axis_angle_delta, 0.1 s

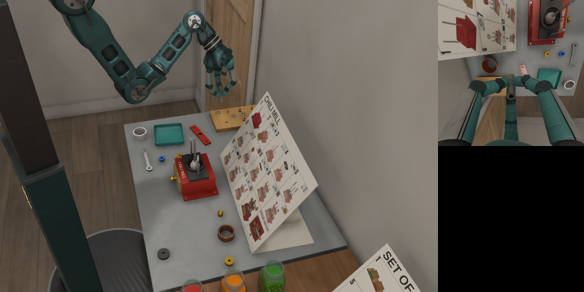R 475 -89 252, 3 -11 -99, -59 80 -11, 7, tips 0 -11 152, 11 6 152, -11 6 152. Base. Camera -202 -985 1025, 45 59 -67, 81 -58 3

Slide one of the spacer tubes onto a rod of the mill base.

position: -3.0 -1.3 0.4; rotation: 0.14 -0.03 -0.99 5.1; gripper: 0.0; thumb: 0.0 0.9 -0.4; index: -1.3 -0.6 -0.7; middle: 1.4 -0.9 -0.9
base: 0.0 0.0 0.0
